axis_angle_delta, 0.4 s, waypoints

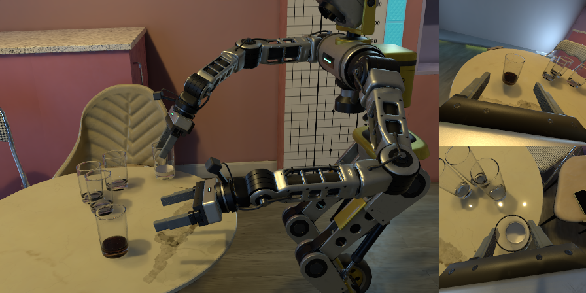R 614 108 815, 53 10 -84, 19 -98 0, 63. L 583 497 825, 96 -7 -25, -7 -100 0, 93. Camera 499 1330 1287, -4 -93 -36, -100 5 -3

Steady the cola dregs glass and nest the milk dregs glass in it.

right position: -0.1 0.0 1.7; rotation: -0.22 0.68 -0.70 0.1; gripper: 5.3
left position: 0.0 0.0 0.0
